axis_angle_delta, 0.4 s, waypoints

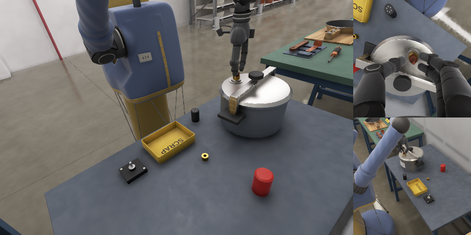R 572 173 987, -1 0 -100, -55 84 0, 30, tips 0 -27 177, 15 26 179, -15 26 178. Base. Camera 1106 -405 1322, -72 37 -59, 52 85 -10

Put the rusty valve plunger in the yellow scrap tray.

position: 0.0 -0.1 -1.5; rotation: 0.31 -0.95 -0.08 0.1; gripper: 3.1; thumb: 0.0 0.0 0.0; index: 0.0 0.0 0.0; middle: 0.0 0.0 0.1
base: 0.0 0.0 0.0
